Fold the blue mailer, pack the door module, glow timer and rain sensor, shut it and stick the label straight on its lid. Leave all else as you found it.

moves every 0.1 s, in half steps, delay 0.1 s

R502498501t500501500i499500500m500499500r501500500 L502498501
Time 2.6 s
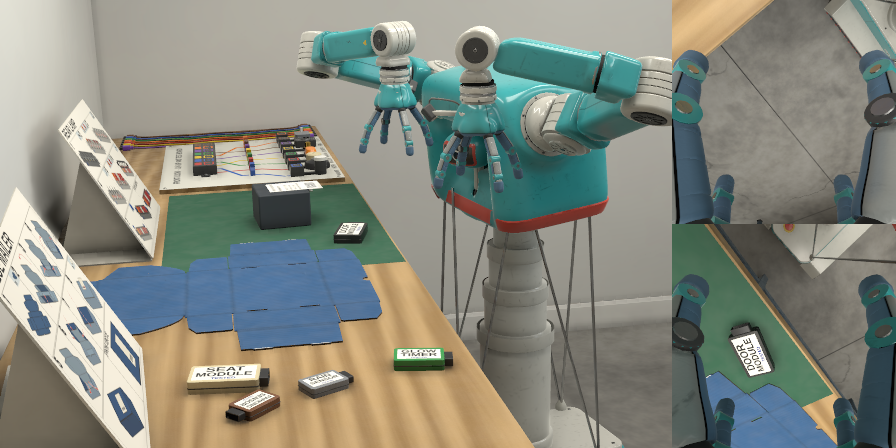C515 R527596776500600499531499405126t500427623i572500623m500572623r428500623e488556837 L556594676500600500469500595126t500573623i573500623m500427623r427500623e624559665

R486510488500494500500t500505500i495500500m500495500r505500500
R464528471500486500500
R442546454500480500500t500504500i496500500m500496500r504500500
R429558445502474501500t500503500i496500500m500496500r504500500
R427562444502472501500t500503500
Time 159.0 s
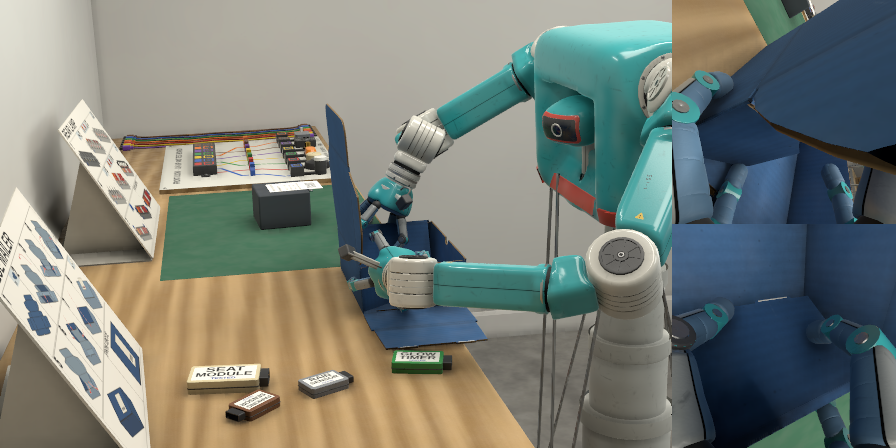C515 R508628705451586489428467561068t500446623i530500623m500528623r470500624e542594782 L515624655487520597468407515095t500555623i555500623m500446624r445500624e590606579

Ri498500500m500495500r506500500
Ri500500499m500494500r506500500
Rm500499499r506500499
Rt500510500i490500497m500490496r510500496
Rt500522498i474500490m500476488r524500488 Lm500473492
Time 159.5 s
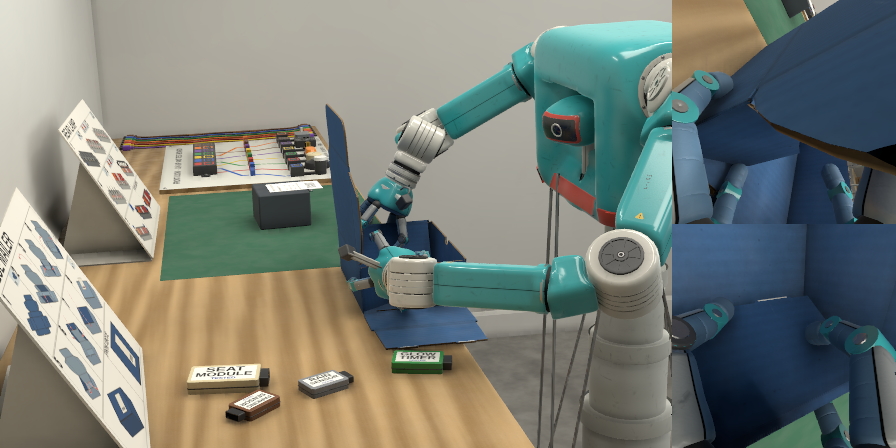C515 R508628705451586490428467561065t500446623i530500623m500525624r475500624e542594782 L515624655487520597468407515095t500555623i555500623m500446624r445500624e590606579

Rt500533493i463500479m500465477r535500477
Rt500528493i464500477m500465476r534500476
Rt500516495i468500479m500469478r531500478 Lm500473491
Rt500509497
hold
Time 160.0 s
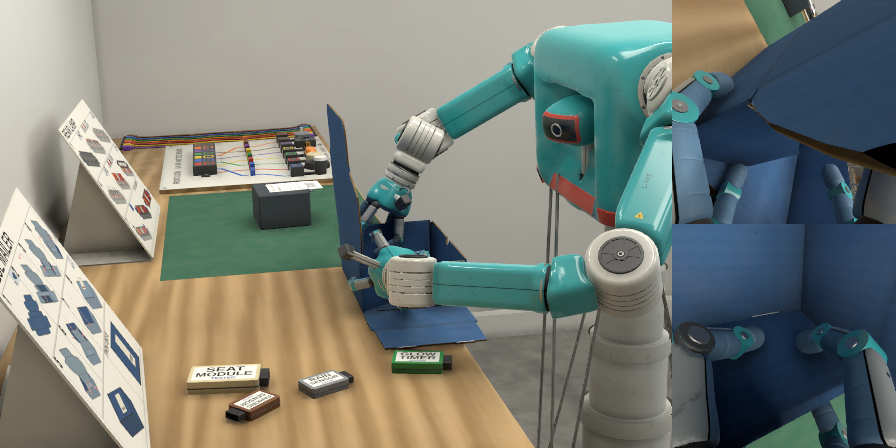C515 R507628706450586490429466561033t500472620i521500621m500518621r482500621e542594783 L515624655487521597468407516096t500555623i554500623m500445624r445500624e590606579

Li493500501
hold
hold
hold
hold
Lm500474491
Li494500500
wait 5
Rt500509504i498500501m500497501r502500501
hold
hold
Ri500500501m500493498r506500499
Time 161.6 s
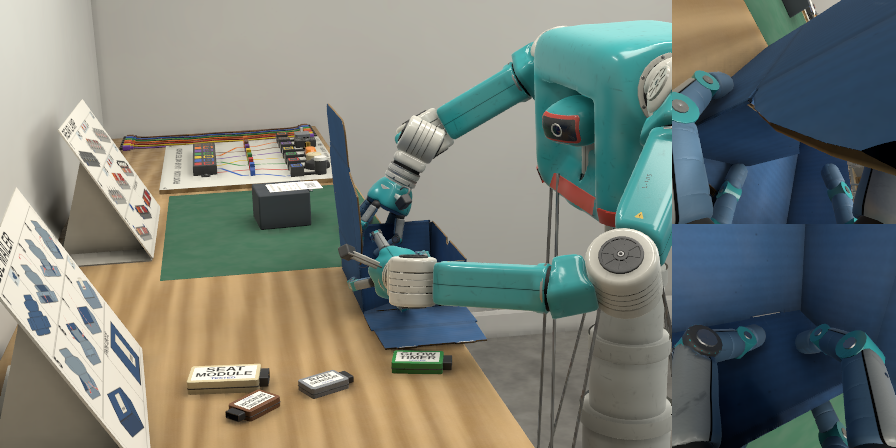C515 R508628706451586490429466561034t500473624i521500622m500521623r480500623e542594782 L515624655487521597468407516095t500555623i555500623m500446624r445500624e590606579

Rt500506498i499500500m500492497r508501497
Rt500506498m499492497r508501497
Rm499493498r507501498 Li494500501
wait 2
Rt500516493i485500494m500483492r517500492
R499500494t500527485i471500482m500468479r531500479
Rt500535477i463500470m500459466r540500466
Rt500533479i463500471
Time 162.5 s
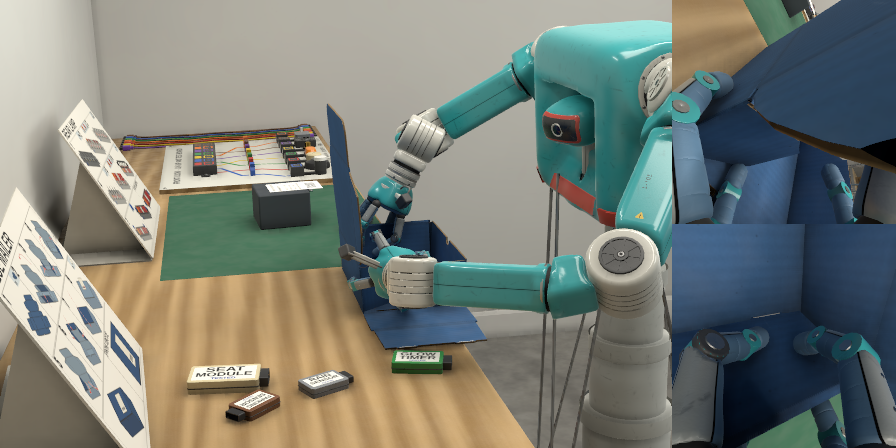C515 R507628706451586490429466562026t500479622i517500621m500519623r481500623e542594782 L515624655487521597468407516095t500555623i555500623m500446624r445500624e590606579

Rt500528482r540500467 Li494500500
Rt500516489i473500478m500466472r534500472
R502494489
hold
hold
hold
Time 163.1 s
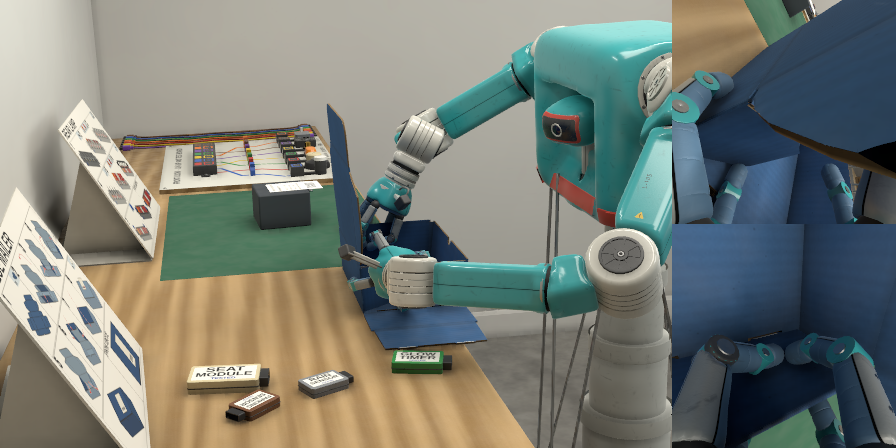C515 R507628707451586491429466562011t500490618i511500618m500515621r485500621e541594782 L515624655487521597468407516095t500555623i555500623m500446624r445500624e590606579

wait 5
Li495500500
hold
hold
R504502491t500512492i478500485m500471479r529500479
R503512492t500508495i483500489m500476484r524500484 Li495500501
R503522495t500505497i487500493m500480488r520500488
R502532497t500504498i490500494m500483490r517500490
R501536498t500502499i491500496m500485492r515500493
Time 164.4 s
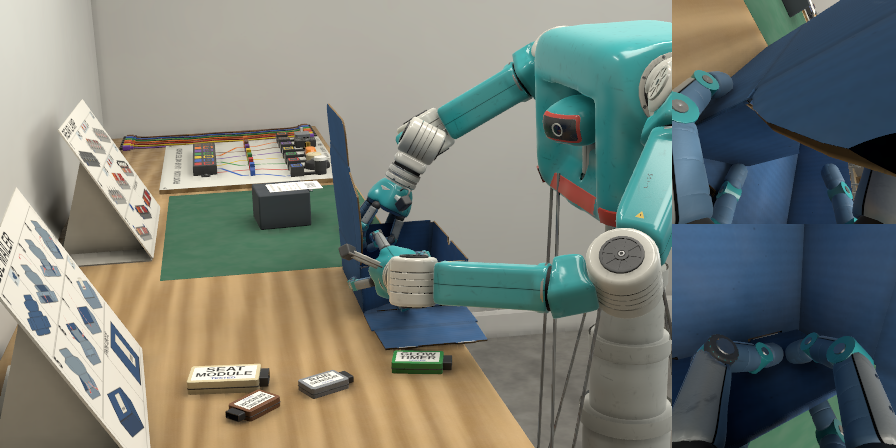C515 R507629707449586490429465562011t500489618i511500619m500514621r486500621e542594783 L515624655487521597468406516095t500555623i555500623m500446624r445500624e590606579

Rt500502500i493500497m500487494r513500495
R502534497t500501500i493500497m500489494r511500495 L504522505504500498500
R502534497i494500498m500490495r510500496
R502528497t500501500i494500498 Lm500473491
R502528497i495500498m500491496r509500497 Li494500500
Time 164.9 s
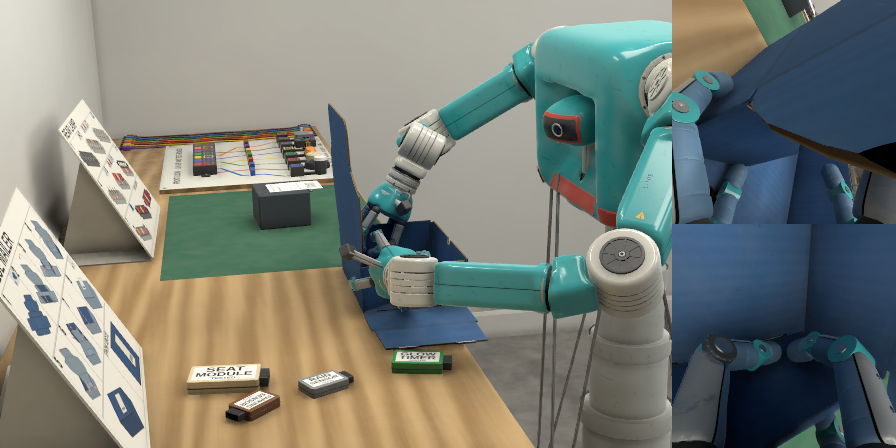C515 R507631707449586490429465561012t500488619i513500619m500514620r487500620e543595784 L515624655487521597468406516095t500555623i555500623m500446624r445500624e590606579

R502530497t500501500r508500497
R502524497m500492497
R502528497t500501500
R501530496i495500498
R501526496m500493497
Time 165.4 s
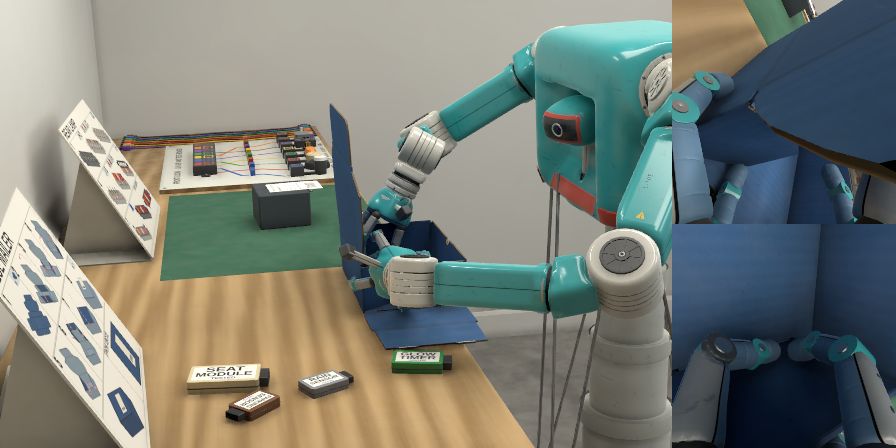C515 R507633707450586489429466561013t500487620i513500620m500513620r487500620e543596784 L515624655487521597468406516096t500555623i554500623m500446624r445500624e590606579

hold
Li495500501
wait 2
R502504497501500496500t500501500i497500499m500496499r503500499 Li495500500
R508506496500502493500t500501500i499500500m500499500r501500500
R511502495500502493500t500499500i501500500m500501500r499500500
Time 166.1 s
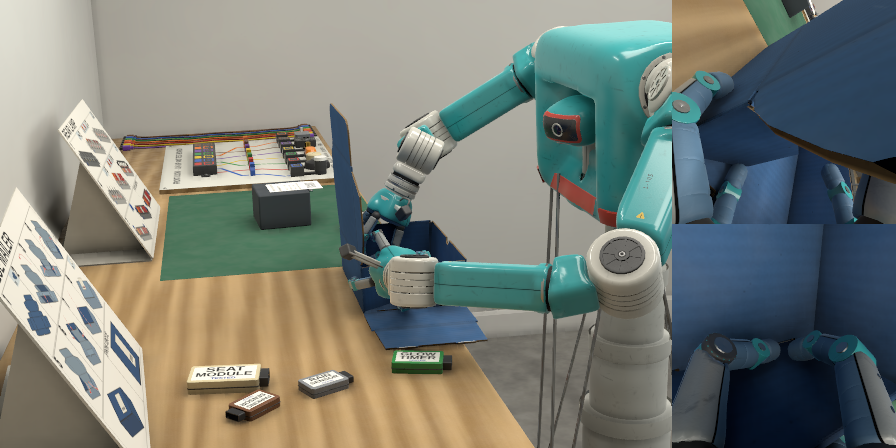C515 R507633707452587489428468561013t500486620i514500620m500513621r487500620e543596784 L515624655487521597468407516096t500555623i554500623m500446624r445500624e590606579

R515494496500500493500t500497500i503500500m500503500r497500500 Li496500500
R513486494500500493500t500495500i504500500m500504500r496500500
R509484494500502493500t500490501i509500501m500510500r490500500
R505486496t500482502i518500502m500520500r479500501 Li497500500
R501492498498500499500t500483502i517500502m500523500r477500501
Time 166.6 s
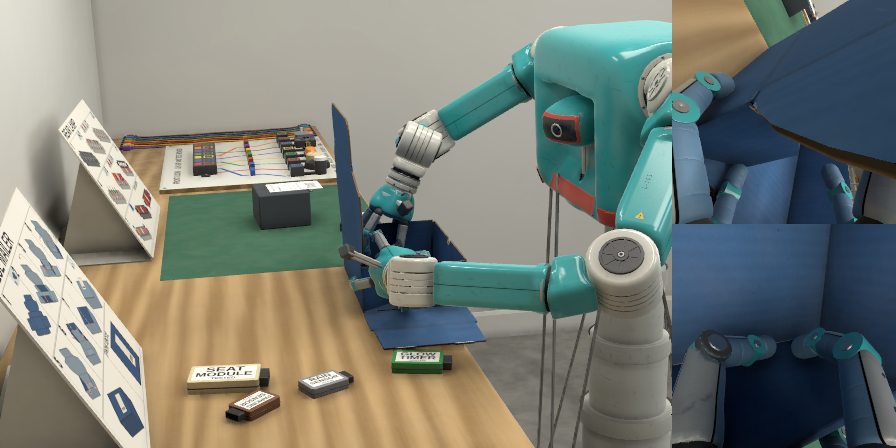C515 R510632707457590490426472562025t500481620i518500620m500519622r481500621e542595783 L515624655487521597468407516096t500555623i554500623m500446624r445500624e590606579

Ri513500502m500516501r484500502
Rt500494501i507500501m500505501r494500501
Ri504500501r501500501
hold
R499500502
R498500503 Li498500501
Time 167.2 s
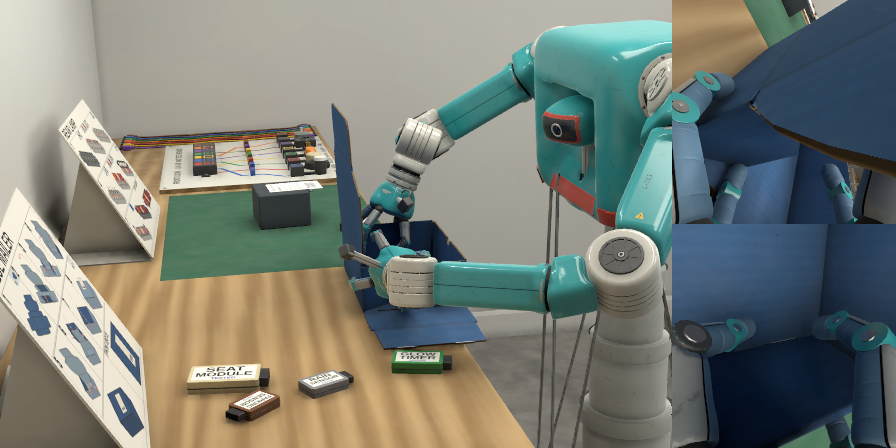C515 R510631706458590489426473562060t500464623i536500623m500538623r463500623e542595783 L515624655487521597468407516096t500555623i554500623m500446624r445500624e590606579

hold
hold
Li498500500
Lm500474492
R503484499497498498500 L502516501504498498500t500492500i501500500m500501500r507500500
R507456500490496493500 L498504496503494495500t500488500m500510500r511500500
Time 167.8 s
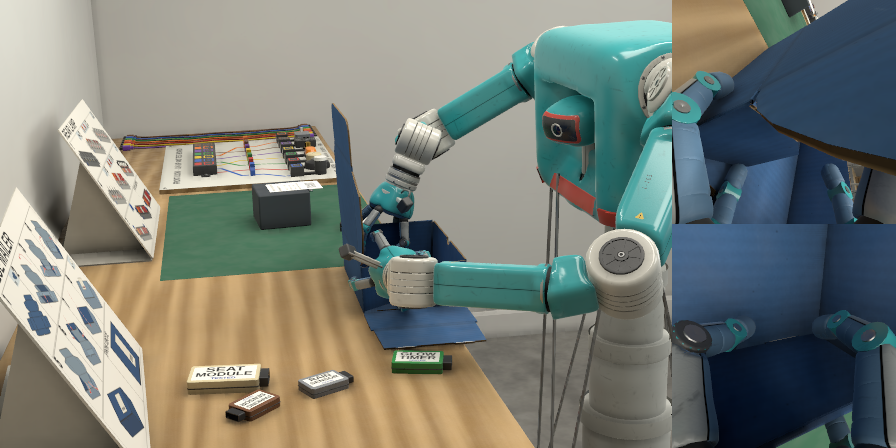C515 R510631707458590489426473562060t500464623i536500623m500537623r464500623e542595784 L515624655487521597468407515096t500555623i554500624m500446624r445500624e590606579

R512430501486494488500 L494494479504492493500i502500500m500499500r511500500
R516416501483492486500e495480518 L491484456506494494500t500493500r510500500
R522422503481506482500 L494480433504494493500t500496500r505500500
R526442505482536473500 L502478422501492488500t500497500r504500500
R524464507485564466500e486478493 L518478418499488483500t500498499i495500500m500505500r505500499
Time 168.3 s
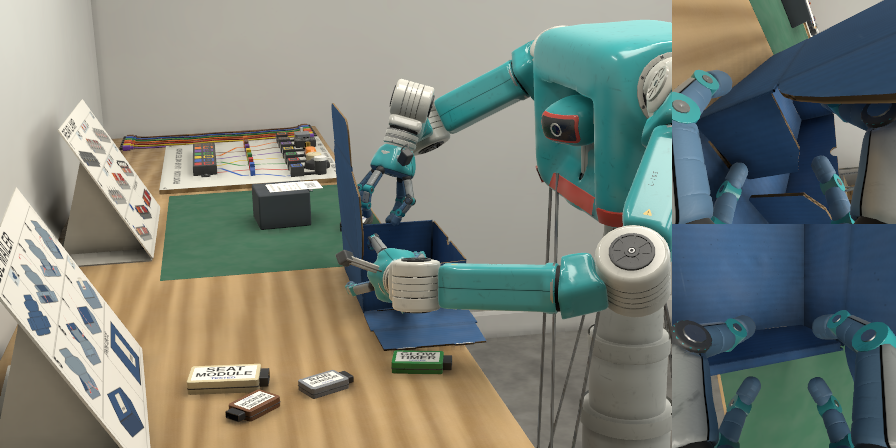C515 R514613707469592476425493566060t500464623i536500623m500537623r464500623e541590787 L514622644483520597461409512082t500542624i556500624m500446624r458500624e592604576

R526480508488586461500e474448502 L541478421498482477500t500487497i477500499m500523498r521500495
R528486512490600457500e474438507 L573486431499480483500t500499500i494500500m500505500r501500500
R530488513491602456500e483450508 L607500444502484494500i491500499m500504499
R527490513491602456500e491464513 L626514452502486501500t500505501m500502499r492500501
R527490513490604454500e499484516 L632516454502488504500t500503500i495500499m500504499r495500500
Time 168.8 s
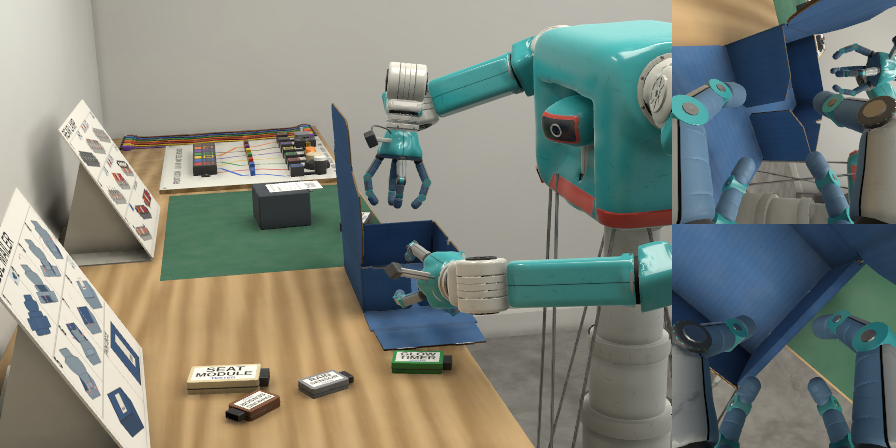C515 R522609710488598483502517599060t500464623i536500623m500537623r464500623e536580788 L532620625471523593448415505069t500538623i544500623m500456623r464500623e614596562

R525490509491604460500 L623526460505486503500i497500500m500504500
R519492501495600468500e503508502 L609544470506482502500
R513494494499598476500e497490501 L595564477507478500500
R509496489503596481500 L579578486509476497500
R507496486505596482500 L557584495518474491500
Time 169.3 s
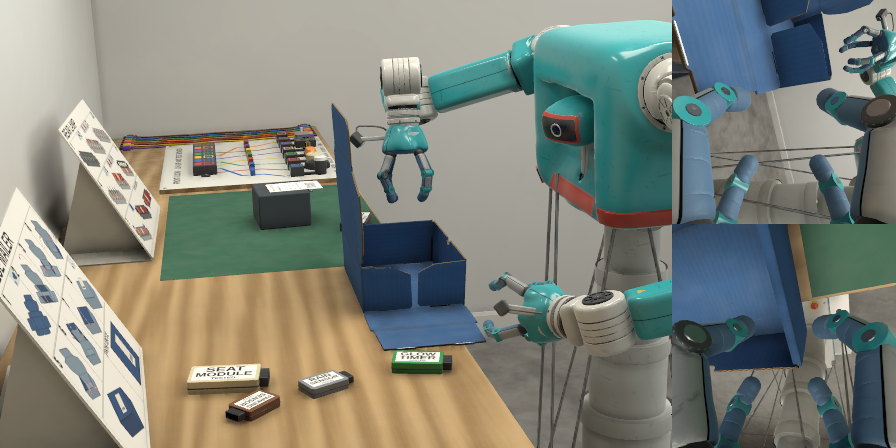C515 R527607711501598481584510554060t500464623i536500623m500537623r464500623e536577790 L560631616455518587450414492066t500540623i540500623m500460623r461500623e649594563

R504494483505594482500e491486482 L528584504527476485500
R503494485506594484500e489480483 L508576510533480483500
R504496486506594484500e493494478 L498562511530484484500
R505498482506594484500e491488477 L496542509522490488500
R502500475507590486500e488480471 L498518503512496493500
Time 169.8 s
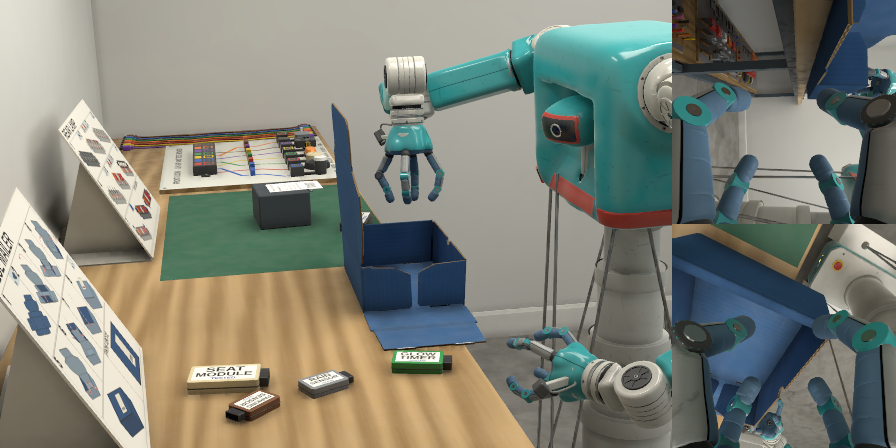C515 R528606706501599485595494469060t500464623i536500623m500537623r464500623e534575785 L565651617440504580444427462066t500540623i540500623m500460623r461500623e658608577

R493510459512580489500e488486446
R483524436518568495500 L500498500
R475538426520552499500
R471552435514534500500
R469562453507520500500
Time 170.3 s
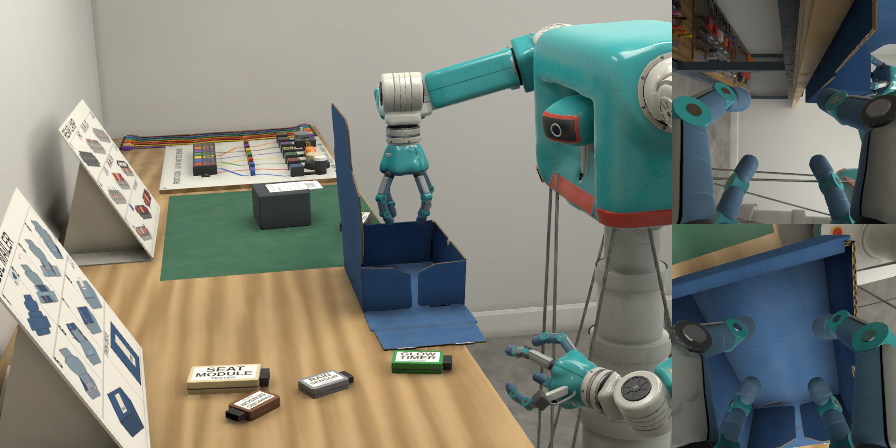C515 R524613692500600498559498419060t500464623i536500623m500537623r464500623e531572767 L565652617439503579443429459066t500540623i540500623m500460623r461500623e657610579

R469572467
R474570478
R482560488
R489548495502500501500
R495538497
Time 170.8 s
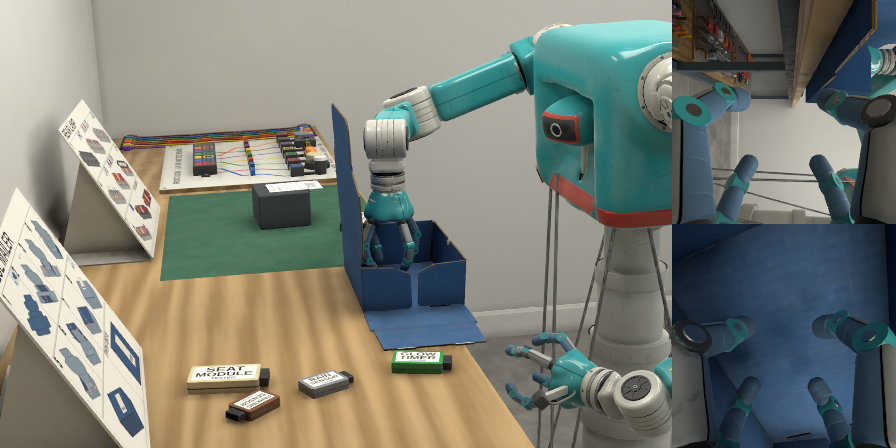C515 R517631685500600500553500415060t500464623i536500623m500537623r464500623e534578756 L565652617439503579443429459066t500540623i540500623m500460623r461500623e657610579

R498528499501500498500
R500520500
R502512501501500498500
Rr499500501
Rr498500501
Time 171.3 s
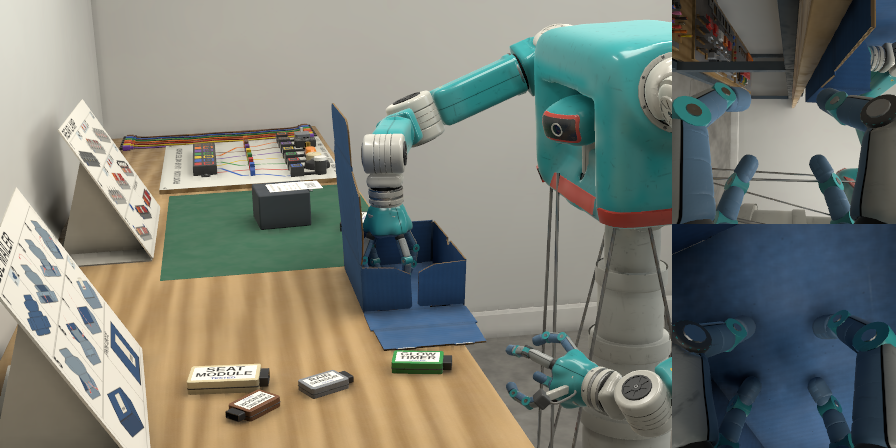C515 R516636685501600501553501415060t500464623i536500623m500537623r464500622e535580754 L565652617439503579443429459066t500540623i540500623m500460623r461500623e657610579

Ri501500500 L500498500
hold
Rm500499501
Rr497500502 L496498499
R503514502 L479496496
R503516502502500497500 L460496492
R503518502 L446494490
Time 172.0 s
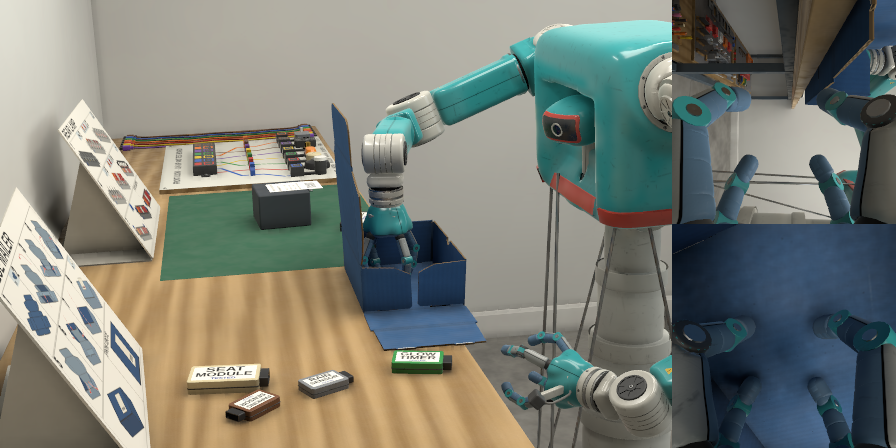C515 R516636685500600501553500415060t500463623i536500623m500537623r464500623e535581755 L562652617439503579443429459066t500540623i540500623m500460623r461500623e656610578

R503520502503502495500t500499501r496500502 L443488491500502500500
L460468495
R503522502 L477446499498504499500
R505522503m500500501r495500502 L491430503498510499500
L493424507496518502500
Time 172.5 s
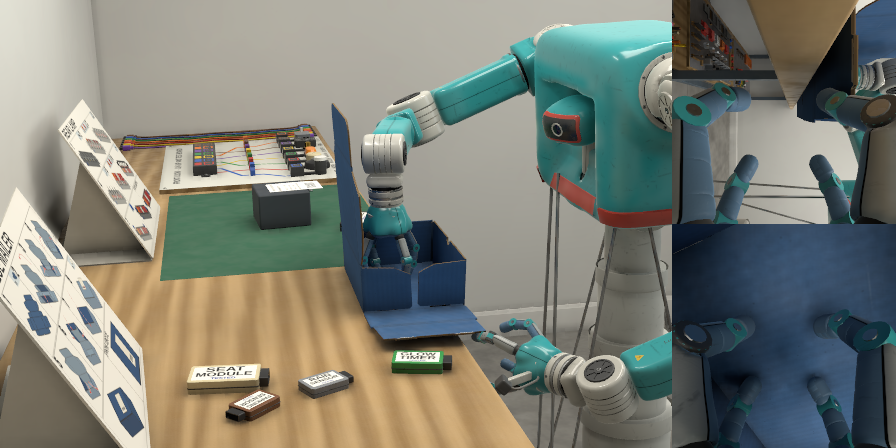C515 R516636685501600501552501415060t500463623i537500623m500536623r465500622e535581754 L552644616442504581441429461066t500540623i540500623m500460623r461500623e648610574

L488428511487526516500
Rr494500502 L481434514480534530500
L472446517476538547500
Rr494500503 L463456519474538557500t500501501
Rr493500503 L458464520476534561500t500502501
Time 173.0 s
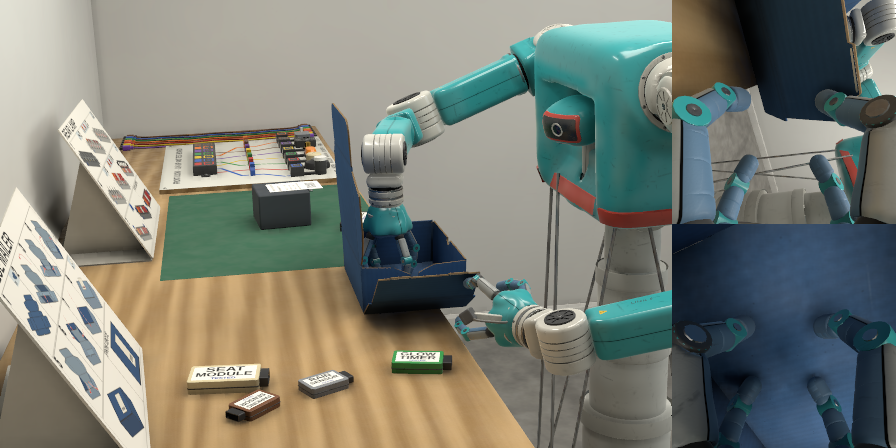C515 R516636685501600501552501415060t500463623i537500623m500536623r465500623e535581754 L548627620465506594456411489065t500539623i540500623m500460623r461500623e638603566

L456468523478532565500
Rt500499500 L455470528480526569500
R505522503503500495500r492500503 L452468533482522570500
L449468536484518571500t500502500
Rm500501501 L450470539484516571500
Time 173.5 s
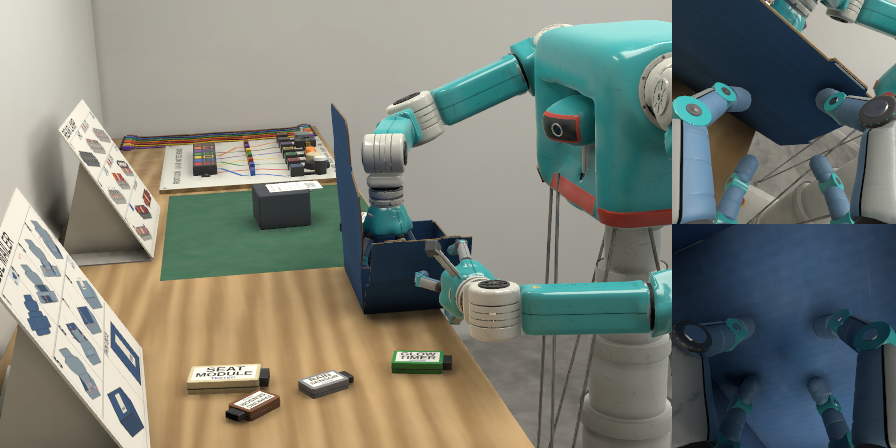C515 R517636685500600501552501415060t500463623i537500623m500536623r465500623e535581754 L537619627485509598518402512065t500539623i540500623m500460623r461500623e618608570

Rr491500503 L453470541482514570500
L458472544481510564500
L469482547477508545500
Rr490500503 L481492547470504523500
L488498540459502507500t500499500
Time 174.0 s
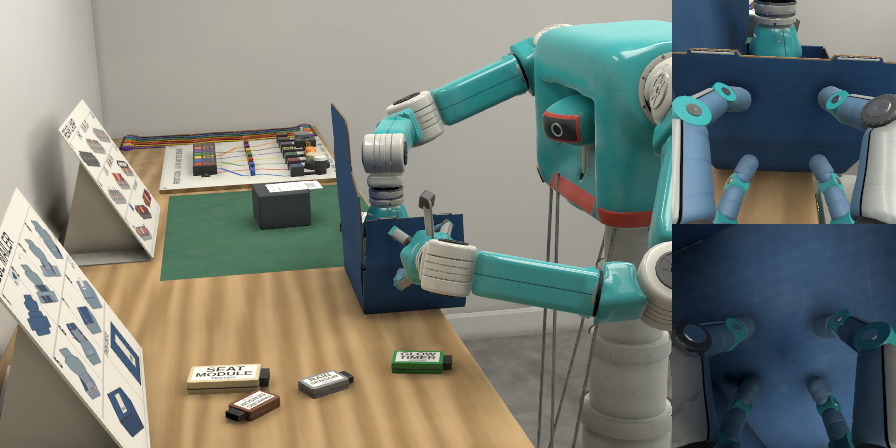C515 R517636685500600501552500415060t500463623i537500623m500536623r465500623e535581754 L526613640489524596568431525067t500541623i540500623m500460623r461500623e603608575

L494502534453500498500
Rt500500499 L496504524451498494500
Rr489500502 L497508515450498493500t500499500
Rt500501500 L496510509450500493500
Rt500500501m500502501 L496510507451500494500t500498500
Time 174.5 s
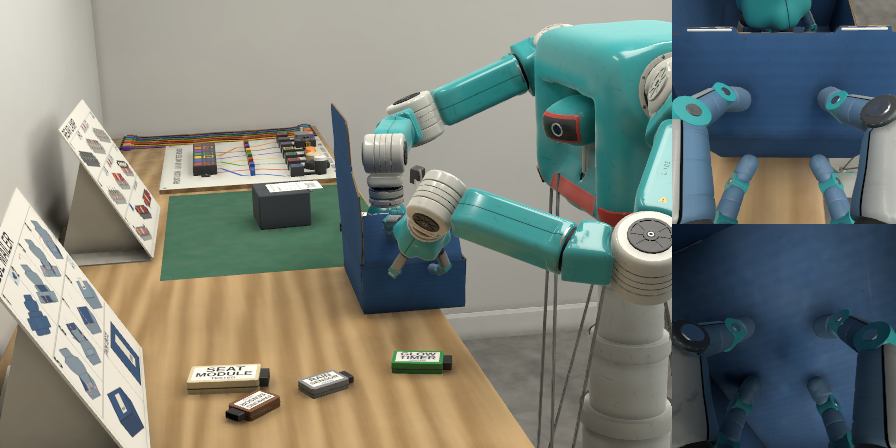C515 R517636685500600500552500415060t500463622i537500623m500536623r464500623e535581755 L526615645490561579566445551067t500541623i540500623m500460623r461500623e595598570

R503522502r488500503 L498508503454498493500
L499504502456498494500
L496506502456498497500
L493508503457498500500
Rr487500503 L493512503457498507500t500497500
